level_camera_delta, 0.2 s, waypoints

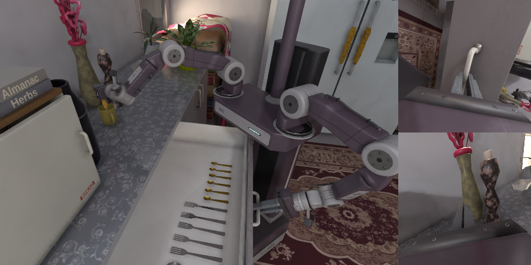R -488 431 1010, -72 15 68, 69 0 73, 2. L 233 743 549, -85 50 18, -49 -86 10, 13. Camera 819, 0 57 82, 100 -1 0

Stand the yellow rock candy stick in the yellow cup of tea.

R502532497499500499498 L501500500500499500487
